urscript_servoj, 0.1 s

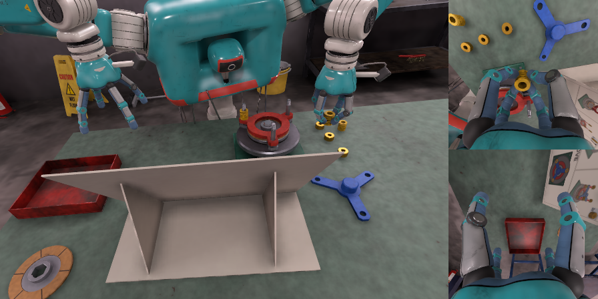R joints 106 97 -85 130 115 -89 115, 326 -339 224, -1 0 -100, 47 -88 -1, 126, tips 0 -73 123, 72 0 123, 0 72 123, -72 0 123. L joints 109 47 -97 96 -68 74 80, 464 128 155, -1 0 -100, 97 25 -1, 19, tips 0 17 123, 19 0 123, 0 -15 123, -14 0 122. Torso joints 403. Base. Camera 854 -246 490, -74 21 -64, 34 94 -9
servoj([1.8487, 1.6861, -1.4921, 2.2621, 2.0022, -1.5489, 2.0155]) # right
rq_move(0) # right
set_thumb([0.000, -0.073, 0.123]) # right
set_index([0.072, 0.000, 0.123]) # right
set_middle([0.000, 0.072, 0.123]) # right
set_ring([-0.072, 0.000, 0.123]) # right
servoj([1.9040, 0.8135, -1.6960, 1.6808, -1.1870, 1.2967, 1.3995]) # left
rq_move(218) # left
set_thumb([0.000, 0.017, 0.123]) # left
set_index([0.019, 0.000, 0.123]) # left
set_middle([0.000, -0.015, 0.123]) # left
set_ring([-0.014, 0.000, 0.122]) # left
set_torso([0.403])
set_base([0.000, 0.000, 0.0000])

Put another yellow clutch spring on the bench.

servoj([1.8212, 0.8886, -1.7327, 1.6701, -1.2489, 1.2574, 1.3011]) # left
rq_move(247) # left
set_thumb([0.000, 0.010, 0.119]) # left
set_index([0.009, 0.000, 0.119]) # left
set_middle([0.000, -0.004, 0.117]) # left
set_ring([-0.005, 0.000, 0.118]) # left
set_base([0.000, 0.000, -0.0002])
